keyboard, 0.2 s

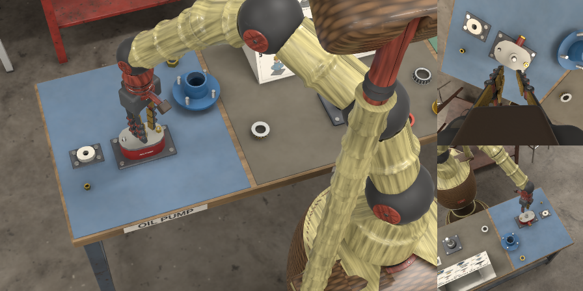R -171 1384 943, -1 100 0, 65 0 76, 30. Camera 1517, 1 84 54, 100 -1 0

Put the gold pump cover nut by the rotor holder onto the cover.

> a31 f1 s33 q12
